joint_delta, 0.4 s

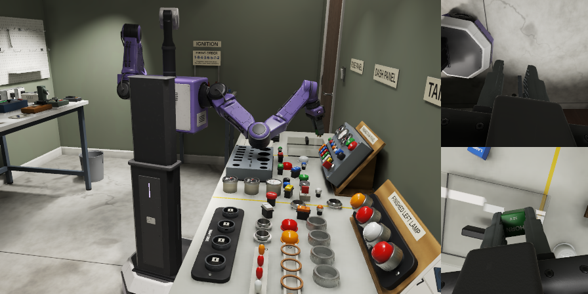R joints 136 134 80 111 -75 -131 72, 233 -693 119, 20 -29 -93, -82 -57 0, 27. L joints 168 2 -26 123 18 -53 75, 384 394 132, 0 0 -100, 100 0 0, 28. Torso joints 711. Base. Camera -1445 -836 520, 89 34 -29, 36 -93 1

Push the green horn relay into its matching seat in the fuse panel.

R481523498653644462449473 L499500501500500501500500 B500500500
